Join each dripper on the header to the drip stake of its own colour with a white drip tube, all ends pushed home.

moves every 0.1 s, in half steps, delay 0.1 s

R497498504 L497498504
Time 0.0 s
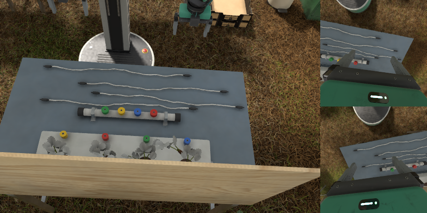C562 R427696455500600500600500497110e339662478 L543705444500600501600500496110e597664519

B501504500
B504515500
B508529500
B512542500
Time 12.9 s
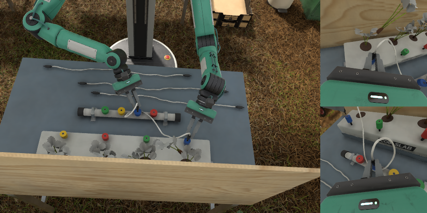C562 R493757385540563434415500448010e388721464 L543742348463555425410500544011e574753473

R499520503 L501520502502500499500e478506500
R499524503503500501500 L498522501504500498500e479504499
R500530500506500504500 L498530501505500497500e486502498
R500538500509500505500 L498538501507500497500
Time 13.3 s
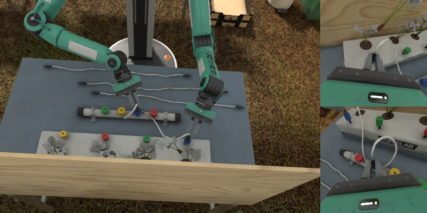C562 R493759386540563433415500448010e388723464 L543745348463555425410500544011e570755473

R500544500 L497546499510502498500
R500548500509500505500 L497550499512502497500
L497550499
hold
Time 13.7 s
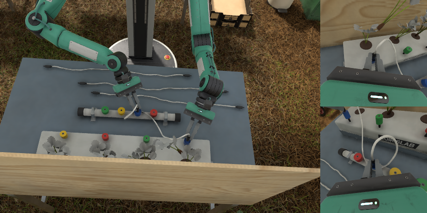C562 R493761385540563433415499448010e390724464 L543746348464554424410502544011e569755473

hold
hold
hold
R499528503508502503500 L498528501508500498500
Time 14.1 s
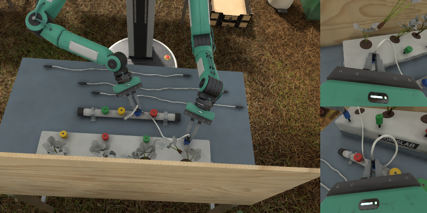C562 R493761385540563433415499448010e390724464 L543746348464555425410501544011e569755473

R499516503505502502500 L498516501506500499500
R499506503503500501500 L498504501503502501500
R499496503500500500500 L499494503501502502500
L499492503
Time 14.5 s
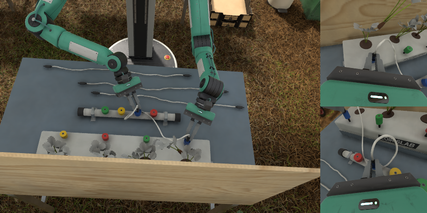C562 R493761385540563433415500448010e389725464 L543746348463555425411500545011e568756473

R499494503
hold
hold
R499494503499500498515 L499492503498500501514
hold
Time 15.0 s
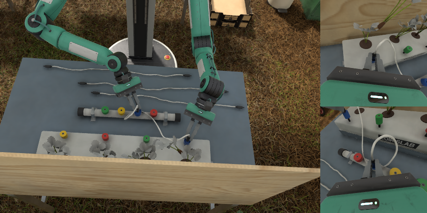C562 R493761385540563434415500448010e389724464 L543746348463556426411500545011e569756474

hold
hold
R498496505501500502500e500490496 L503496505
R494484512502498504500 L506482517503502496500
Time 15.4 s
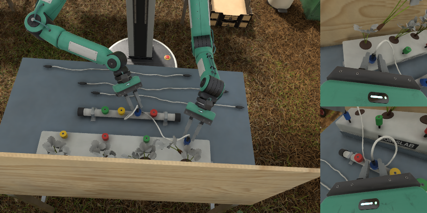C562 R493760385541562433415500448025e389724465 L543745348462555425411500545025e569755473

R484466523504496509500 L515466533506504488500
R474452534509494514500 L527452547509508482500
R470454539512490521500 L536456554513512476500
R467468533516488525500 L542472551518516472500e552468489
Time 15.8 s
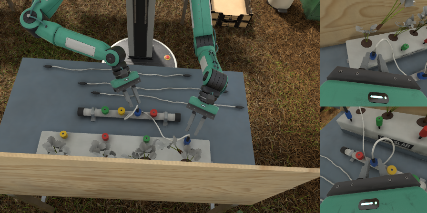C562 R490754389538567437416497446025e385718464 L546740354464560429412505548025e573754473

R469484528518486529500 L545492543519516469500e551466491
R469492523518486529500 L545500539519516469500
R468492522518486529500 L543504539519516471500
R468494522517486527500 L543504539519516471500
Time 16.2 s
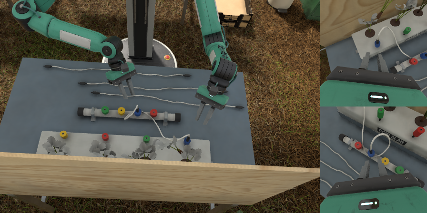C562 R484750395529581449423488437025e383706462 L555737363472575440421517558025e583748472

R467496520517486527500 L545504539517516470500
R467498520518488529500 L545506539519516469500
R469498519516488530500 L544504537519516469500
R469496519516486530500 L546502536519516469500
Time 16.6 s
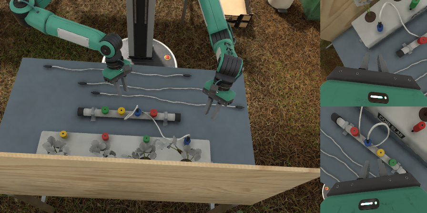C562 R477749399516591462433482428025e384699460 L565738371484587454433525570025e591743472

R467496518517486527500 L544504537519516471500
R467498518517486527500 L545502539518514472500
R467498518516488530500 L545502539517514470500
R467498520516488530500 L545504539519516469500
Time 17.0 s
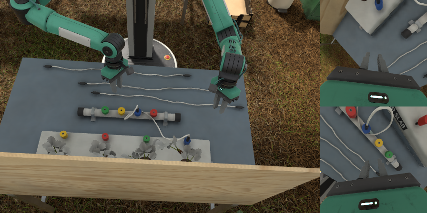C562 R470749403500597475445479419025e387694458 L575739378499594466447528580025e597738472

R467498518518486529500 L546506536519516469500e533474504
R467500518517486527500 L543506535519516469500e544466508
R467502518515486528500 L545506534517516470500e555454514
R467502518516488530500 L546510536517516470500e553450515
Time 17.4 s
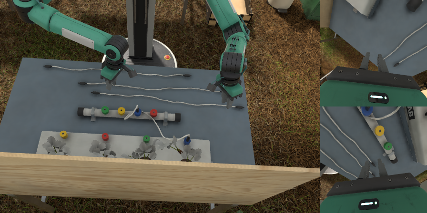C562 R464749407481597487458480412025e391690456 L584741385518596478464528589025e606733474

R468504517518488529500 L544512537517514470500e549450514
R468508517517486527500e529482491 L543518535519514469500e544450513
R467514515517486527500e531470492 L542524533519516471500e535460514
R467516515515486528500e540466490 L541528531518516472500
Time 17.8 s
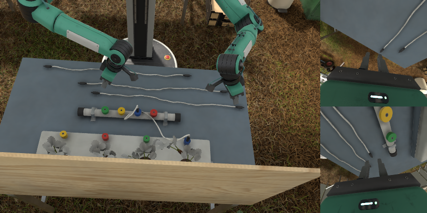C562 R457750410462593496470484406025e396687454 L594745392538592486480522595025e617722478

R467522515516486530500e541474489 L540536532518516472500e513500514
R470530516516486530500e546484489 L539548530519514469500e509504514
R471536514517488527500e552486489 L538554529517514470500
R471544514516488525500e550500489 L536560529517516470500
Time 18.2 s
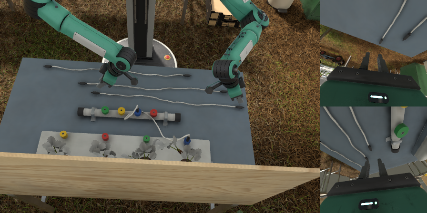C562 R451755413444583502483491402025e404680453 L604752398555583492495512599025e622720481

R478534510512490521500e534514493 L531548523515514475500
R485524510508492516500e526518494 L519534517511508481500
R489514505504496509500e516514497 L510518511506504488500
hold
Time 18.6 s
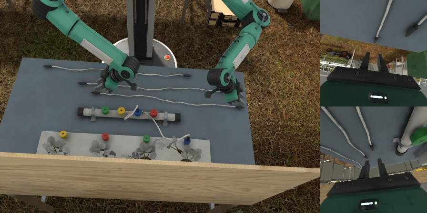C562 R447763415431572505491499400025e411681451 L610764403569572495506502600025e624722484

hold
hold
hold
R495508503 L500508500
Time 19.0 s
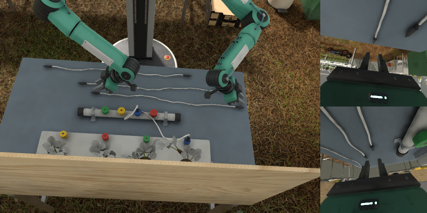C562 R446763415430571506491500400025e412682451 L611765403570571495507501600025e624722485

R493522503 L500520500500502500500
R490538502500498500500 L499538498
R489546501 L501546497502502499500
R492544502 L501542497
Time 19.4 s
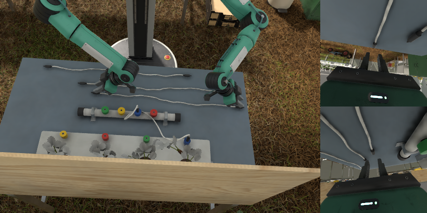C562 R445769415430571505492500400025e412684451 L611771402570571494507501600025e623724485

R495534503 L500530500
R498524501500500500500 L499522503
R499518503 L497518504
R499510503
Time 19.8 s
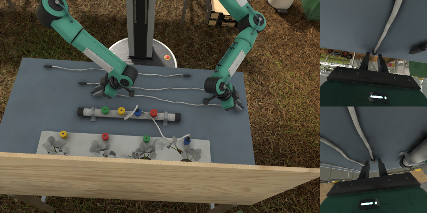C562 R444776415430571506492500400025e413689451 L612778402571571494508500600025e622727485

hold
L498498501
R498498501500500500475 L499498503500500500475
hold
